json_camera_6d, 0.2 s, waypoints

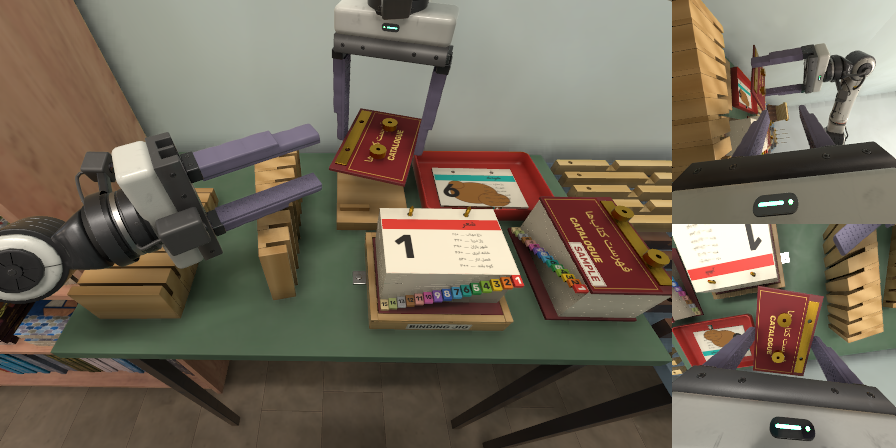R 66 -129 468, 0 64 77, -95 -24 21, 105. L -32 -68 351, 87 -37 32, 0 -64 -77, 56. Base. Head 0 50. Camera 420, 0 -64 -77
{"right": {"position": [0.066, -0.129, 0.468], "rotation": [-0.319, 0.729, -0.605, -0.948, -0.245, 0.205], "gripper": 0.105}, "left": {"position": [-0.032, -0.068, 0.351], "rotation": [-0.491, -0.668, 0.560, 0.002, -0.643, -0.766], "gripper": 0.056}, "base": [0.000, 0.000, 0.000], "head": [0.001, 0.871]}

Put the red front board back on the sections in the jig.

{"right": {"position": [0.092, -0.089, 0.424], "rotation": [-0.760, 0.496, -0.420, -0.650, -0.579, 0.492], "gripper": 0.101}, "left": {"position": [-0.032, -0.069, 0.351], "rotation": [-0.482, -0.674, 0.560, 0.008, -0.642, -0.766], "gripper": 0.056}, "base": [0.000, 0.000, 0.000], "head": [0.000, 0.871]}
